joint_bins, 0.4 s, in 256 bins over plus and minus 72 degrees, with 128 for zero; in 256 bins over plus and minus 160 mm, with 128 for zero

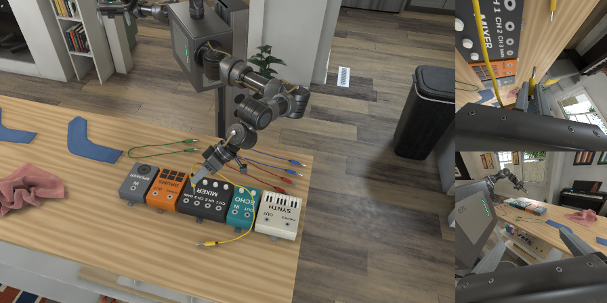R joints 52 64 -5 131 -58 43 -96, 369 -223 317, 3 95 -30, 98 4 20, 110. L joints 87 116 -67 98 -65 21 36, 334 708 195, 72 -9 -69, 53 71 46, 12. Torso joints 648. Base. Camera 541 1407 1058, -29 -64 -71, -91 41 0

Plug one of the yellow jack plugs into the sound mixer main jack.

128 128 128 128 128 128 128 255 142 132 107 147 142 110 187 0 128 128 128 128
